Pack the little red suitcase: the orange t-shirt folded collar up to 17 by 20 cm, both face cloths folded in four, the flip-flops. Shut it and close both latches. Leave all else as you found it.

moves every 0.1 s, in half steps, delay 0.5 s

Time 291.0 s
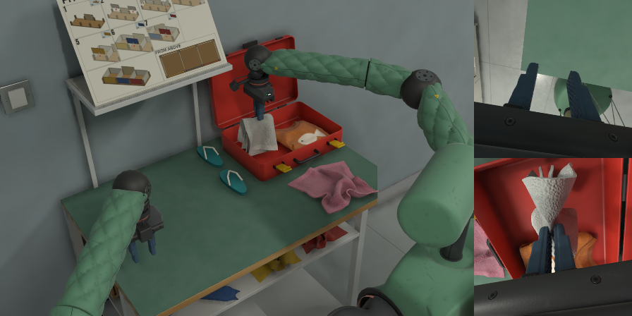C535 R514753666501600501444500583006e634705622 L436758513501600500583500555036e421724389

hold
hold
hold
R495496509506498505500
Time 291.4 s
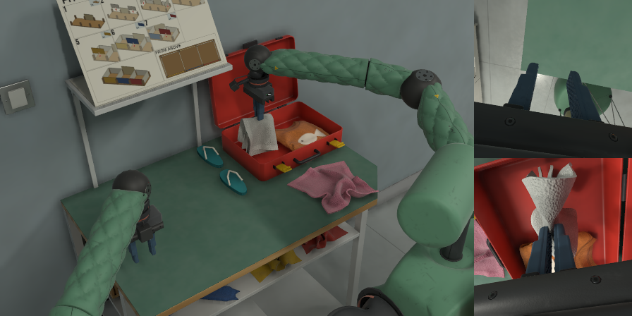C535 R514753666501600501444500583006e633705622 L436758513501600500583500555036e421724389

R488496521512498510500
R479496534520500514500
R474496543525500516500
R470496548529500519500
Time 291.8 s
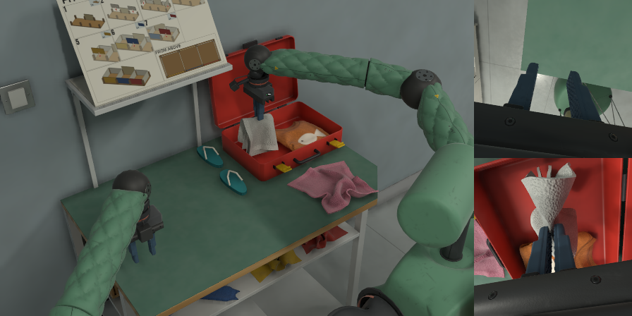C535 R514753666501600501444500583006e633705622 L436758513501600500583500555036e421724389

R471498546529500519500
R473506548527500518500
R474518543523500517500
R485530527517500511500e489522504
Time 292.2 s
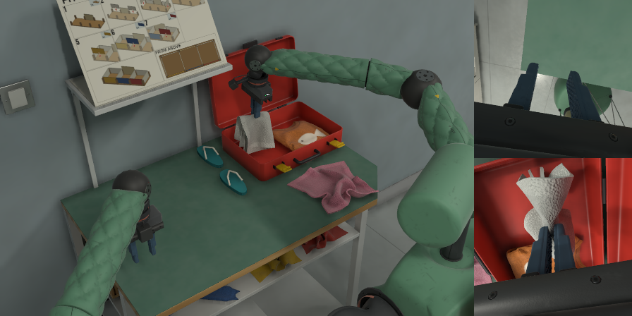C535 R509753673492599513445485582006e634706622 L436758513501600500583500555036e421724389

R496538507512500508500e496522505
R506538492e505522504
R514538483505500504500e505524507
R521530476e517516504
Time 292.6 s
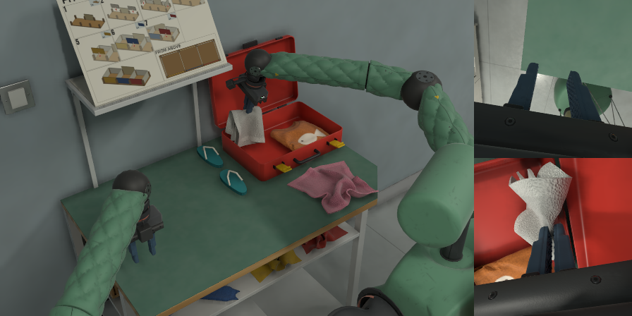C535 R503755682480593530448464577005e634708623 L436758513501600500583500555036e421724389

R526522467503500503500
R528514461503500503500
R532518456503500503500
R529520459503500503500
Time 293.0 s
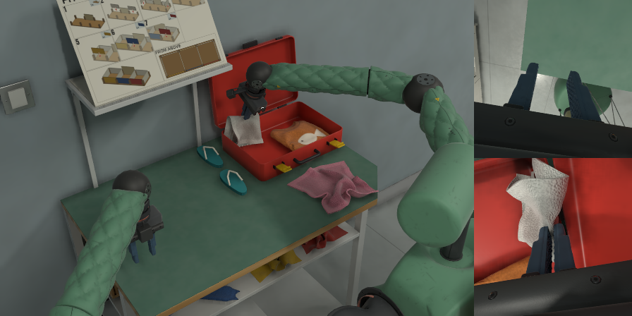C535 R503763682477590536449457575005e637710624 L436758513501600500583500555036e421723389

R527524462503500503500
R524526465505500504500
R524528468506500505500
R522528468506500505500
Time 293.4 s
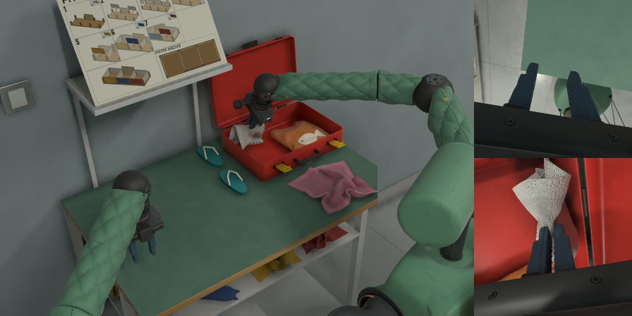C535 R508767676476589538450455574005e644710624 L436758513501600500583500555036e421723389

R522530468506500505500
R523530470506500505500
R522532471509500505500
R517526477509500505500
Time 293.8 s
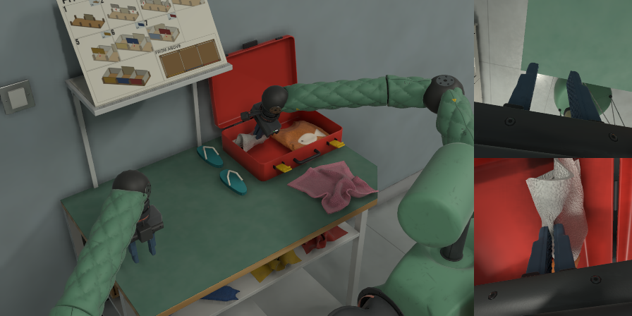C535 R513774667473587541452451572005e653713625 L436758513501600500583500555036e421723389

R511518483506498505500
R506508492e499508502
R504500498502500501500e492500501
hold
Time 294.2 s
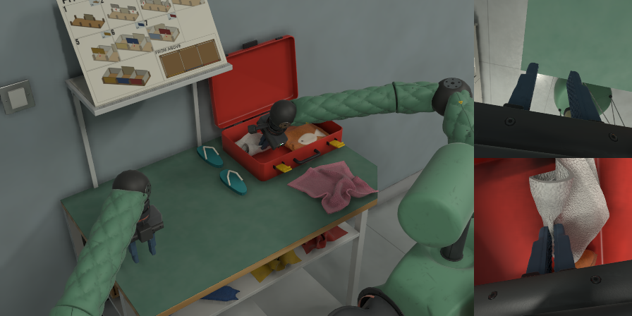C535 R517781661470584546453446570005e659716625 L436758513501600500583500555036e421723389

hold
R505496497502500501510
R507492495502500501519
R508490494
